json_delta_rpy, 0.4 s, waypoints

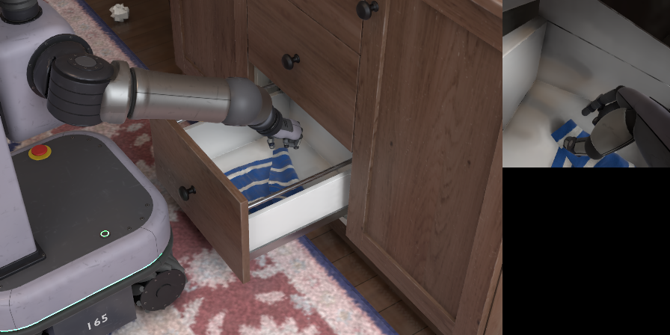R 580 -31 145, 7 31 -95, 92 -39 -6, 24, tips 13 14 104, 12 65 106, 6 37 62, -9 34 55. Camera -325 -1224 1402, 42 62 -66, 82 -58 -2

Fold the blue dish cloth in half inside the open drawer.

{"arm": {"position": {"x": -2.7, "y": 0.5, "z": -28.3}, "rotation": {"roll": -0.7, "pitch": -1.5, "yaw": 0.0}, "grip": 0.31, "thumb": {"thumb_x": 0.1, "thumb_y": 0.1, "thumb_z": 0.0}, "index": {"index_x": 0.0, "index_y": -0.3, "index_z": 0.0}, "middle": {"middle_x": 0.0, "middle_y": -0.6, "middle_z": -0.8}, "ring": {"ring_x": 0.0, "ring_y": 0.3, "ring_z": -0.3}}}
